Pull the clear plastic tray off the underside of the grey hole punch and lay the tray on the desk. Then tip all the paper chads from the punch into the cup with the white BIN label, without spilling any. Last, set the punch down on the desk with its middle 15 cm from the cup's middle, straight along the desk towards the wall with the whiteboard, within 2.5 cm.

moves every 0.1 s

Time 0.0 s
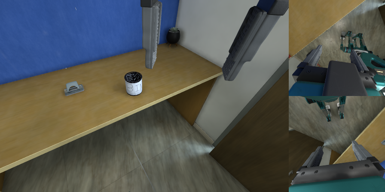C545 R515524287500600500404500526094e586479267 L431513296500600500597500474094e386480242

hold
R500502500 L500502500
R500507500e500507500 L500507500e500507500
R500514500e500515500 L500514500e500515500
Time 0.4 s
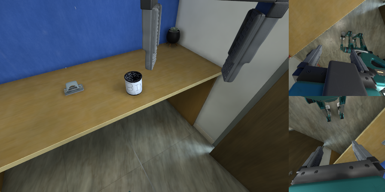C545 R515525287500600500404500526094e586478267 L431513296500600500597500474094e386480243

R500521500e500520500 L500520500e500520500
R500525500e501522501 L500525500e498523500
R500525500e501522501 L500525500e498523500
R500521500e500521500 L500522500e500521500
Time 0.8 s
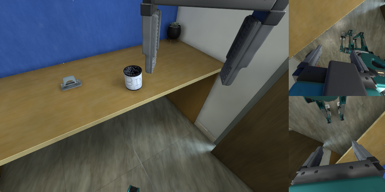C545 R515526287500600500404500526094e586478267 L431514296500600500597500474094e385480243

R500519500e500520500 L500519500e501520500
R500519500e500520500 L500519500e501520500
R500521500e500521500 L500521500e500520500
R500520500e500520500 L500520500e500520500
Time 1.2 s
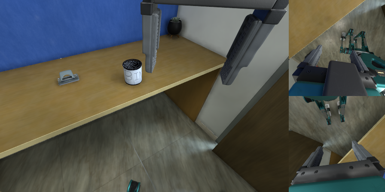C545 R516526287500600500404500526094e586478267 L431514296500600500597500474094e385480243

R500519500e500520500 L500519500e500520500
R500519500e500520500 L500520500e500520500
R500520500e500520500 L500520500e500520500
R500518500e499519499 L500517500e501519500
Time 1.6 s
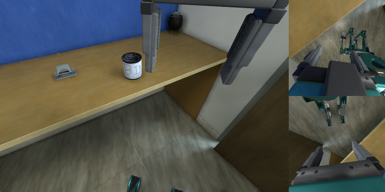C545 R516526287500600500404500526094e586478267 L431514296500600500597500474094e385480243

R500512500e499515498 L500511500e502515500
Le502506500
L500501500
hold
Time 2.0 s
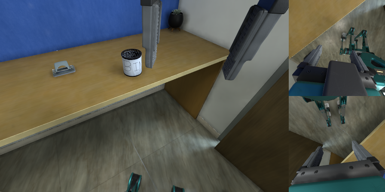C545 R515524287500600500404500526094e586478267 L431513296500600500597500474094e386480243

hold
hold
hold
L499501502501499500500
L495502507502498500500
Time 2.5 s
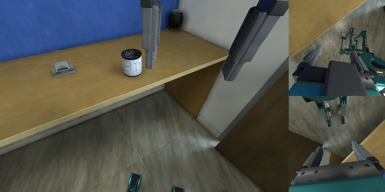C545 R515524287500600500404500526094e586479267 L430513297500600501597500475094e386481243

L491505514504496500500e494508505
L486508521505493499500e491513508
L482511528507491499500e489516510
L478513533509489500500e488519512
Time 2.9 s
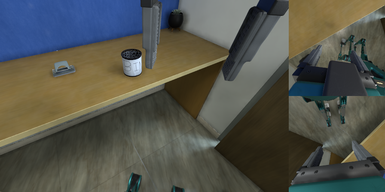C545 R515524287500600500404500526094e586479267 L424517307500599510599501486094e382486246

L475517538510487500500e487523514
L472521542511486500500e487528516
L471525546511485500500e488530518
L470528548512485501500e490532521
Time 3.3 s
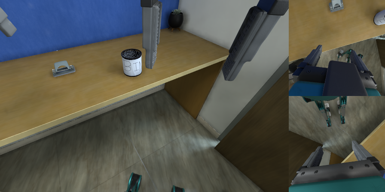C545 R516524287500600500404500526094e586479267 L411526326497597525600501508094e377497253

L471531548512485502500e491535522
L473534548512485502500e493537522
L476536548512485503500e496537523
L481536546512487504500e499536523
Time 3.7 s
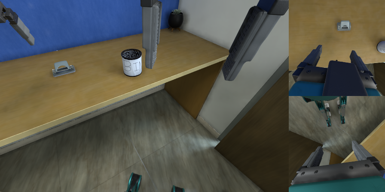C545 R515524287500600500404500526094e586479267 L400542347486591540595501530094e374513263

L486536544512489504500e502536523
L491535541512490505500e505537521
L496532538512492505500e506533522
L502529534511494505500e508527519
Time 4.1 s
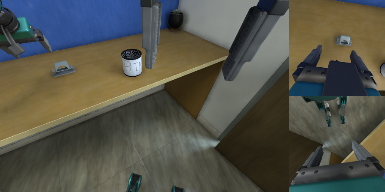C545 R516524287500600500404500526094e586478267 L397556364475582552590501543094e376529273

L506524530510496504500e509524517
L508521526509497504500e510522516
L509518521508498504500e509521512
L509513517507499503500
